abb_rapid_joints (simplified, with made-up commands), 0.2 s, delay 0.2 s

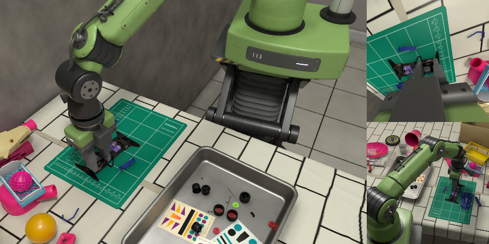R joints 33 77 -8 61 -11 42 -99, 441 -304 32, -1 0 -100, 95 -33 -1, 28. Torso joints 208. Camera 863 32 630, -69 -22 -69, -32 95 1
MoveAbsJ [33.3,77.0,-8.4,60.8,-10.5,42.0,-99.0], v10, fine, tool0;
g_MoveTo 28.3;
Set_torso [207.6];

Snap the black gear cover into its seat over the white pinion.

MoveAbsJ [33.5,78.4,-8.2,59.5,-10.6,42.0,-98.8], v30, fine, tool0;
g_MoveTo 0.0;
